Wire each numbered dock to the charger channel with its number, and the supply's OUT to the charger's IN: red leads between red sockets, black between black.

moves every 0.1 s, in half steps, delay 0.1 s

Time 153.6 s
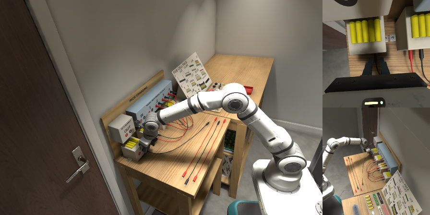C533 R457692443471594519555500584021e560606414

R550444481500524500500
R561450488500532500500
R568460505500536500500
R570476525500538500500
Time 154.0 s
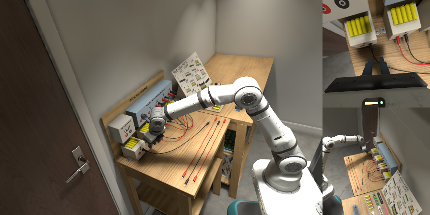C533 R469682441475594524571500570021e571598411

R570488542501538498500
R572496551501538498500
R571498553500536500500
R571498553500538500500
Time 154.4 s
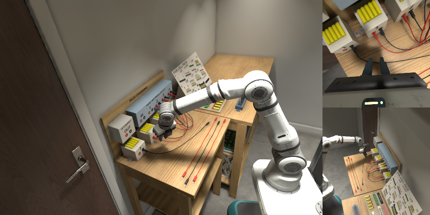C533 R484680450483594530587500549021e579594412

R571498553500538500500
R571500553500538500500
R572500551500538500500
R572502551501538498500
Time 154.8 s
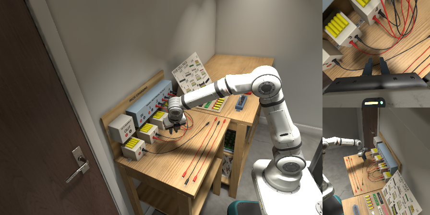C533 R497680460490594533597501526021e585592413

R570502550501538498500
R572506551500538500500
R572508551500536500500
R570510550500536500500
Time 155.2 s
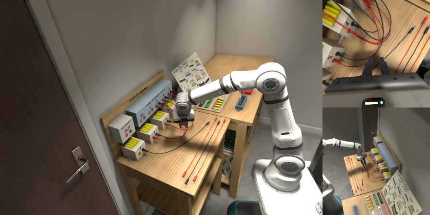C533 R514681471501594534600501496021e592590416

R570512550501538498500
R570514550501538498500
R570512548500538500500
R570512548500538500500
